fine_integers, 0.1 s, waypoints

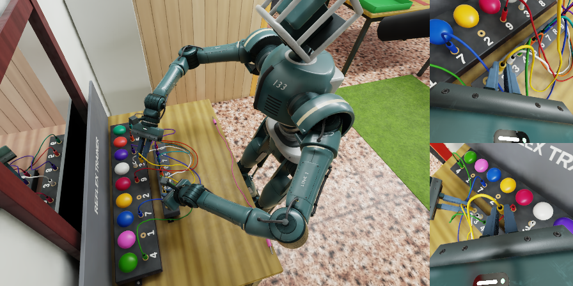R 602 -11 175, 43 56 -70, 79 -61 0, 12. L 542 124 84, 43 -56 -70, -79 -61 1, 12. Base. Camera 511 611 930, -20 -61 -76, -96 29 2
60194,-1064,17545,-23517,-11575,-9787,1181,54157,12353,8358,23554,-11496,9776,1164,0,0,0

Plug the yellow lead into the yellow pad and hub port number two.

60193,-1070,17542,-23512,-11649,-9781,0,54165,12348,7987,23622,-11546,9751,0,47,-23,-2
